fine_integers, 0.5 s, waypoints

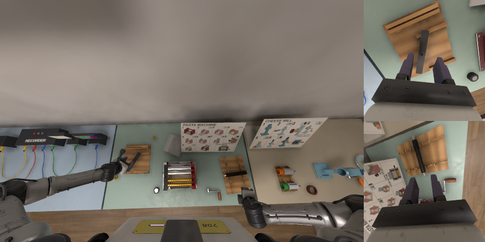R 88 -351 1105, 28 -28 -92, -96 -2 -29, 30. L 255 363 1009, 35 -21 -91, -50 -87 0, 46. Base. Head 0 69. Camera 216 0 1875, 36 0 -93, 0 -100 0
8822,-35103,110465,-21449,21955,-6282,3011,25482,36315,100865,28683,-7663,6070,4577,0,0,0,17,11998

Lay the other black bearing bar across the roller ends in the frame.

8839,-35095,110469,-21516,21998,-6204,3011,25849,36363,93970,28682,-7668,6200,4577,3,5,-1,45,11996
